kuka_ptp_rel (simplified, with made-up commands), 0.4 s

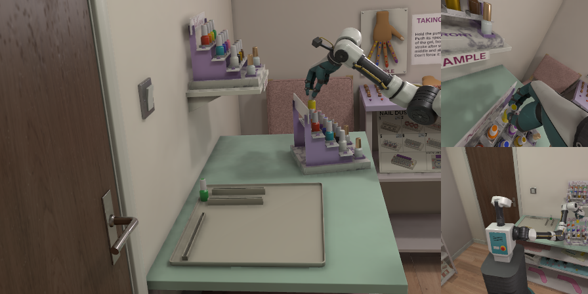R joints 54 54 80 22 -94 57, 522 -654 243, 32 8 -94, 31 -95 3, 11, tips 15 34 124, 24 60 125, 6 59 125, -11 43 55, -22 42 50. Torso joints 248. Base. Camera 832 1219 691, 1 -95 -31, -100 2 -8

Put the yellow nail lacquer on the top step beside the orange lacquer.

PTP_REL {A1 -5.11, A2 1.05, A3 0.55, A4 1.38, A5 3.38, A6 3.38}
GRIP(0.0)
SET_thumb({thumb_x -0.6, thumb_y -4.1, thumb_z 1.3})
SET_index({index_x 0.0, index_y 2.1, index_z 0.4})
SET_middle({middle_x 0.2, middle_y 1.6, middle_z 0.9})
